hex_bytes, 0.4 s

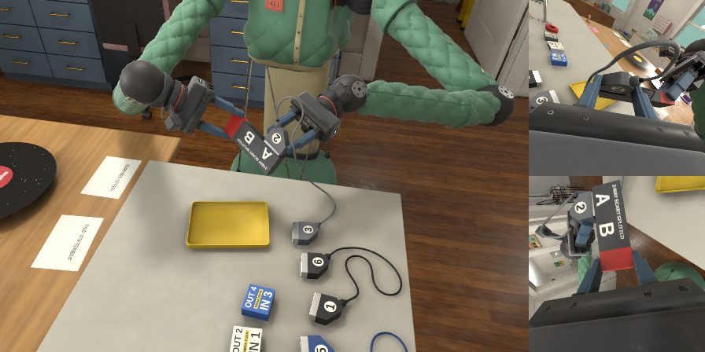R -56 547 793, 85 51 8, -49 85 -20, 50. L 53 541 734, -75 16 -64, -66 -25 71, 50. Camera 715, 2 66 75, 100 -3 0

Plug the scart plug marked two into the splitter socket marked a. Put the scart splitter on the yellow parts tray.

800800800800800800A437ED8008078008037F4A2C
